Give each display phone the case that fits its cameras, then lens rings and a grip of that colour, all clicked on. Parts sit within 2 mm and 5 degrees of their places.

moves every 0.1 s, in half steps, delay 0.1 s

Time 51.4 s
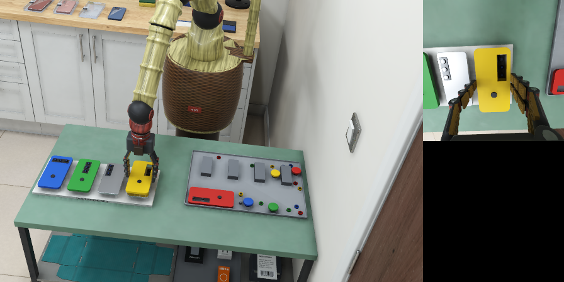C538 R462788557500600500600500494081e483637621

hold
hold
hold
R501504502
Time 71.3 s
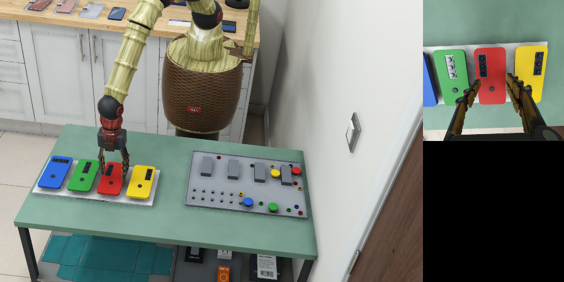C538 R439785558500600500600500494065e471639624

R619488491
R620498493
R620496493
R620496495
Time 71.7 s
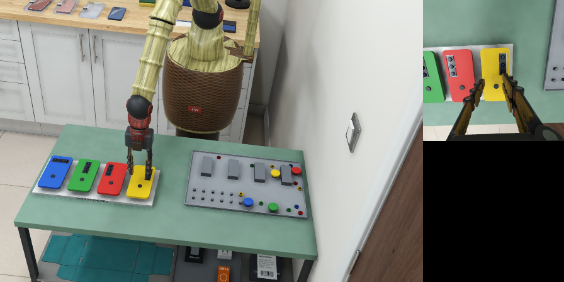C538 R463783556500600500600500494040e485633622

R620494493
R618498495
R618498494
R618498494
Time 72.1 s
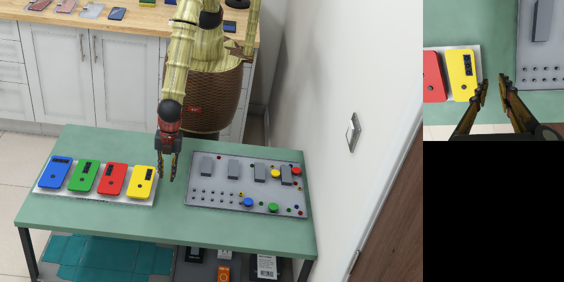C538 R491783555499600500600501494027e502631620

R618496494
R618496494
R618496494
R618496494
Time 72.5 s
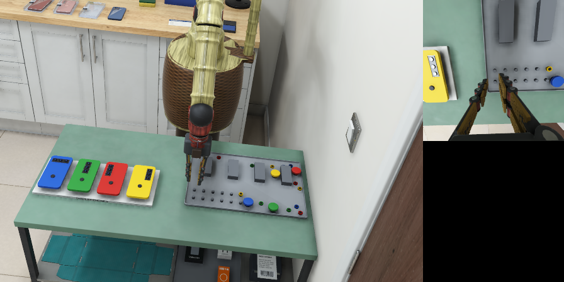C538 R513783553499600500600501494027e513631620

R615496492
R616496494
R616498496
R618496494
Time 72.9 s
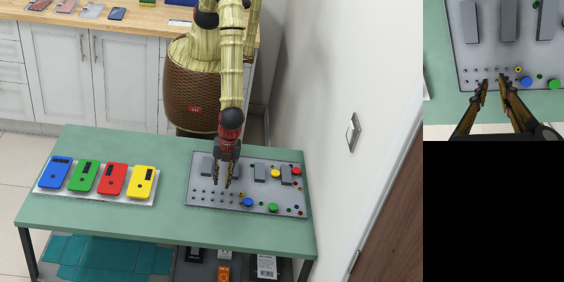C538 R538783551499600500600501494027e527633619

R618496494
R616496494
R616496494
R616496494
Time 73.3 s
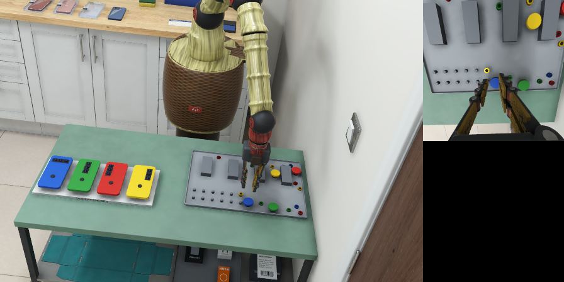C538 R563783549499600500600501494027e541637619

R618496494
R616502494
R614510495
R604524496
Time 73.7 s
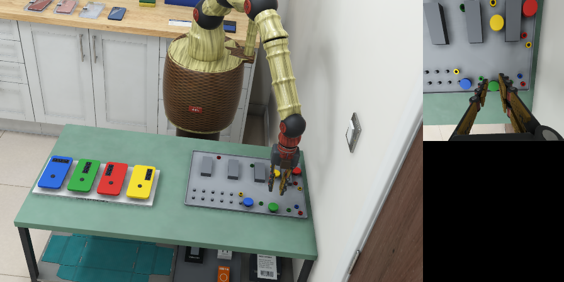C538 R591783547499600500600501494027e557646619

R587536497
R554540499
R523532499
R503516501
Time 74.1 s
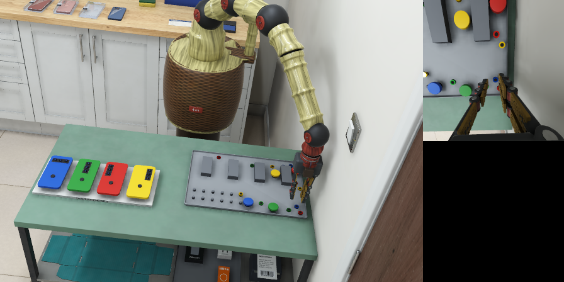C538 R607792546499600500600501494027e565657618

hold
hold
hold
R498510501
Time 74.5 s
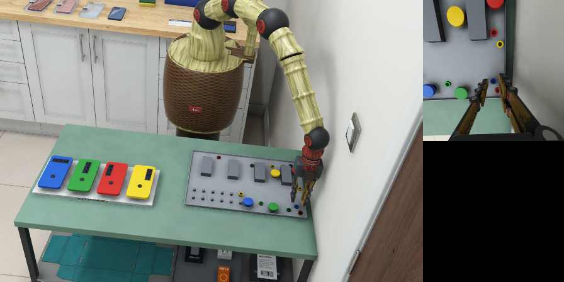C538 R607793546500600500600500494027e565657618

R498524501
R496528501
R498518501
hold
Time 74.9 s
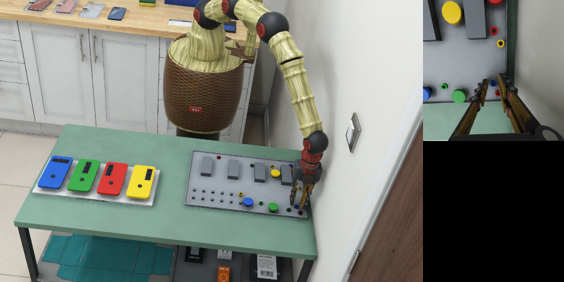C538 R607798546500600500600500494027e565662617

R497500505
R497496503500500500490
R499496503500500500473
hold
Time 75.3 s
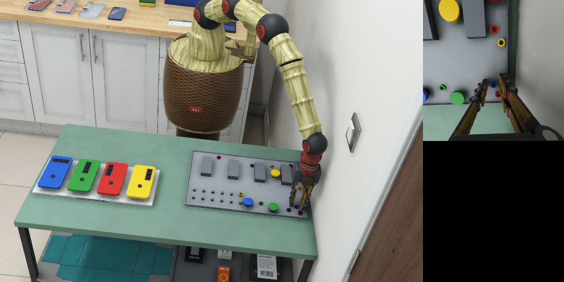C538 R607799546500600500600500494027e565662617

hold
hold
hold
hold
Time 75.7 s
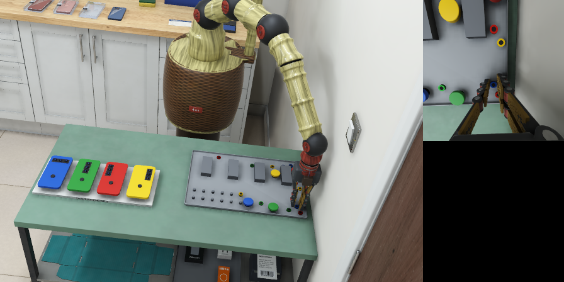C538 R607799546500600500600500494017e565662617

hold
hold
hold
hold
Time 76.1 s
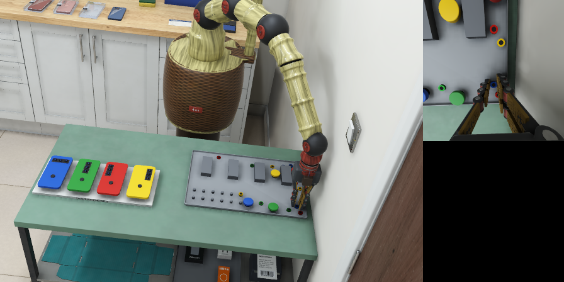C538 R607799546500600500600500494016e565662617

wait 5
R497478503
R495458504
R478432505500504500500
R453420511500510500500
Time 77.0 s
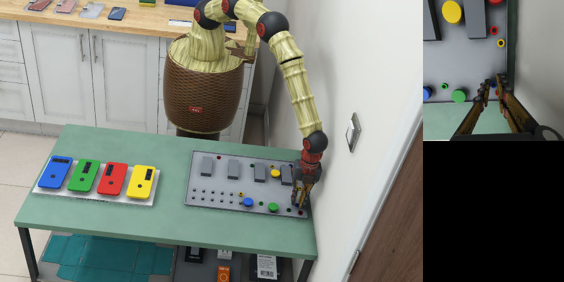C538 R607794546500600500600500494016e564656618

R422432513500516500500
R398458516502520499500
R385484516502524499500
R385492514501524502500
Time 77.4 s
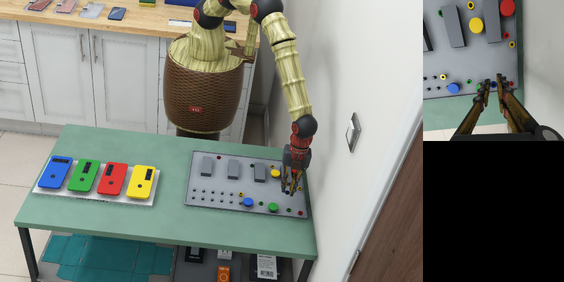C538 R593783548501600499599499484016e556644620

R383496517501524502500
R384496518501524502500
R384496518501524502500
R384498518501524502500
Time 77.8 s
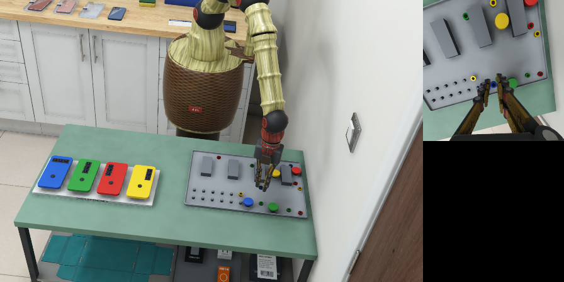C538 R569782551501600500594499467016e543637621

R383498517500524500500
R384498518500524500500
R383494517501524502500
R383496517501524502500
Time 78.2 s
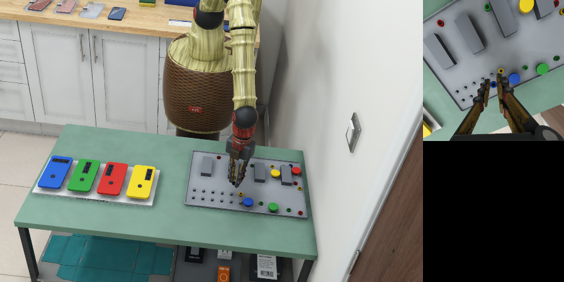C538 R545782555501600500587499451016e530632621

R383498517501524502500
R383496517501524502500
R384496518501524502500
R384496518501524502500
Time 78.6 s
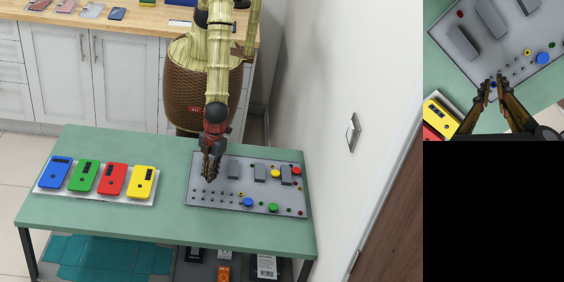C538 R521782558501600500577500436016e517629622

R384498518501524502500
R385496516499524503500
R385496516499524503500
R383496517500524500500
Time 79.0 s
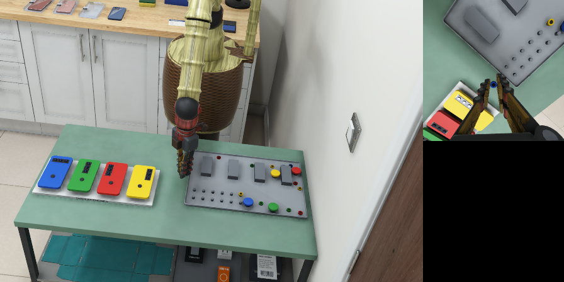C538 R494782561500600500563500422016e500628625

R383498517500524500500
R383498517501524502500
R383496517501524502500
R385496516501524502500
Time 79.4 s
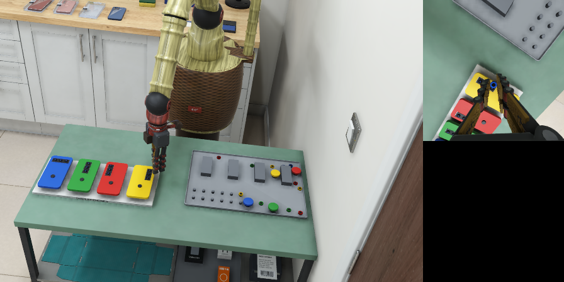C538 R470783565501600500548500412016e486630627

R385496516501524502500
R386498518501524502500
R385496516499524503500
R386496518499524503500
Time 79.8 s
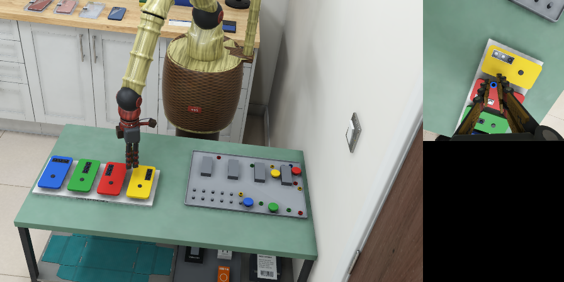C538 R448782567501600500534500406016e476632629

R386496518501524502500
R388496517501524502500
R388496517501524502500
R388496517499524503500
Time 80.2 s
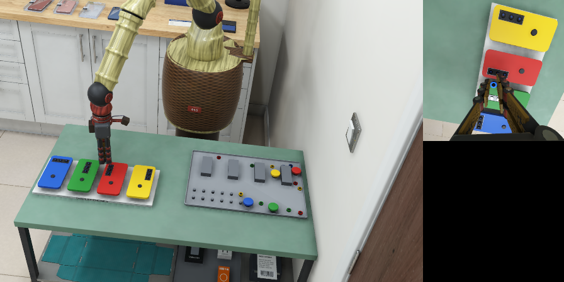C538 R424782571501600500517500402016e463636632

R388498517499524503500
R390500517501524502500
R395506515501522502500
R408512513499520503500
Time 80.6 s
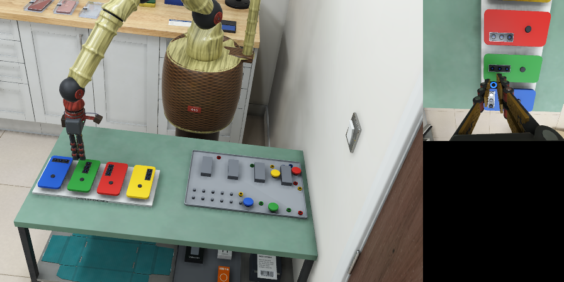C538 R400783574501600500500500400016e450643635

R436516510499514503500
R466516507499508503500
R490508503
R501500502
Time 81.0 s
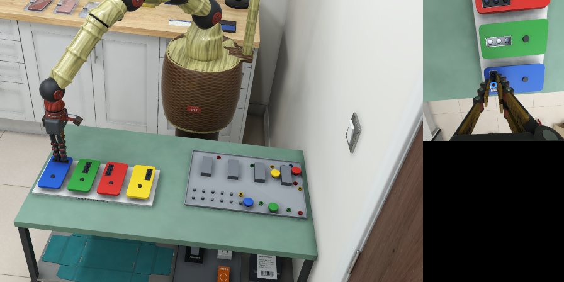C538 R385787576501600500489500401016e443651636

R503494501500500500500
R503496501
hold
hold
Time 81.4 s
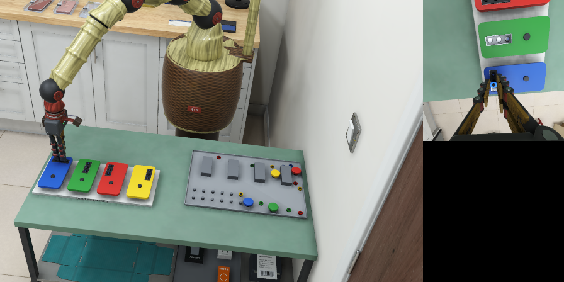C538 R385787576500600500489500401016e442652636

hold
R504494501
R506496500
R506496500
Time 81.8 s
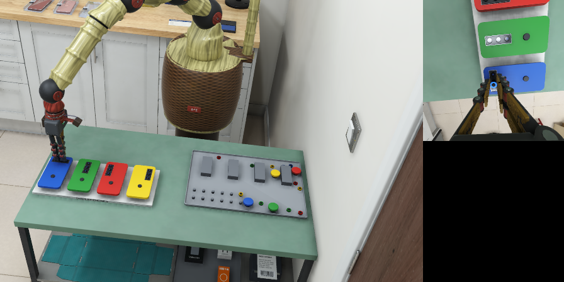C538 R385787576500600500489500401016e442652636

hold
hold
hold
R503502501
R503510501
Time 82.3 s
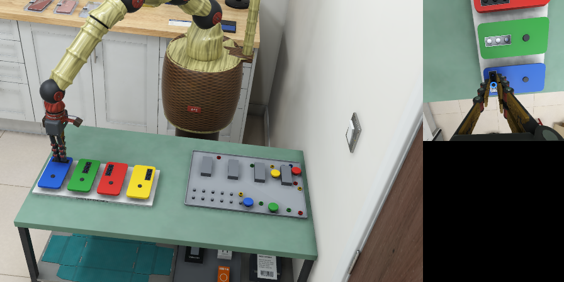C538 R385787576500600500489500401016e442652635

R503514501
R503512501
R503510503
R503508503
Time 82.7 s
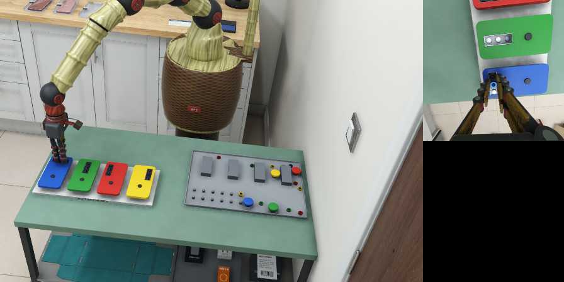C538 R385791576500600500489500401016e442654635

R506510504
R506514504
hold
hold
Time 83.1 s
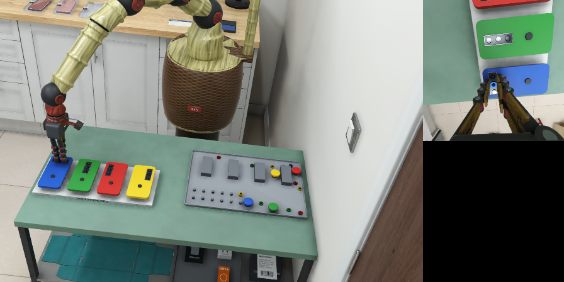C538 R385791576500600500489500401016e442654635

R506508504
R505504503500500500510
R505502503500500500506
hold
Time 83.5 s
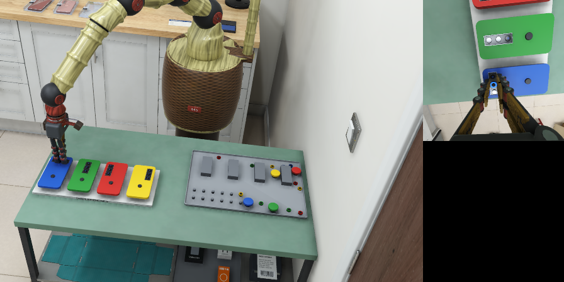C538 R385791576500600500488500401016e442654635

hold
hold
hold
R503498503
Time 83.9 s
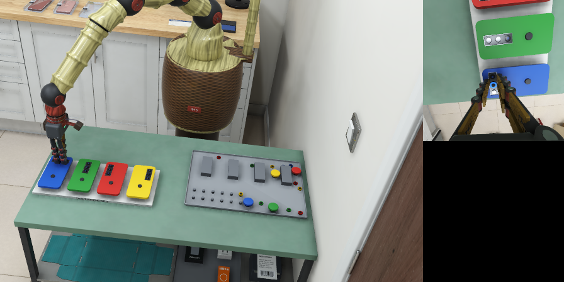C538 R385791576500600500488500401021e442654635

R505484503
R509468503500496500522
R537454505500486500500
R570452509500474500500
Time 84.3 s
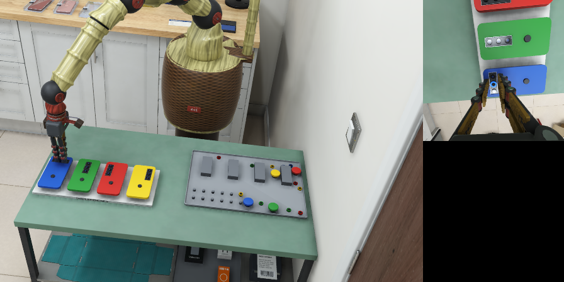C538 R387788576500600500491500400022e443652635

R594464510500466500500
R599480508500462500500
R601494507502460499500
R599498508502460499500
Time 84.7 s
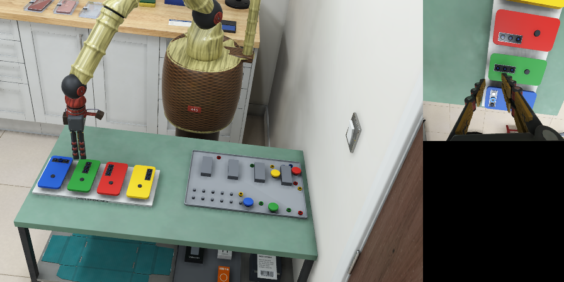C538 R406782577499600499515500401044e452640636

R599498508501460497500
R602496509499460498500
R602496509499460498500
R602496509500462500500
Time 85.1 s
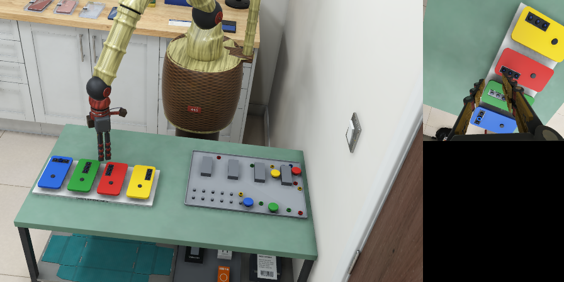C538 R429782579500600500547500412044e465631635

R601496507500462500500
R601496507501460497500
R602498509501460497500
R600498510499462498500
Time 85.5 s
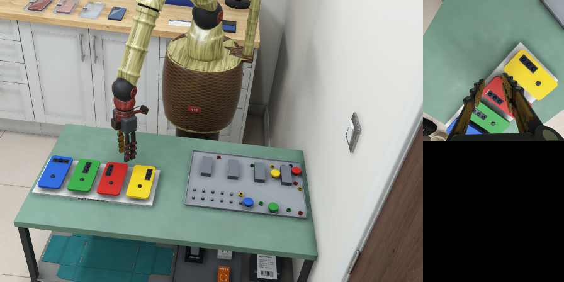C538 R450782580500600500570500428044e476626635

R600496510500462500500
R600496510500460500500
R601496507499460498500
R601498507501460497500
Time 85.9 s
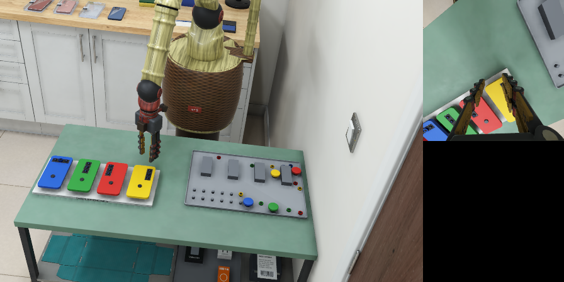C538 R471782582499600500587500451044e488623634

R599498508501462497500
R600498510499462498500
R599496508499460498500
R600496510499460498500
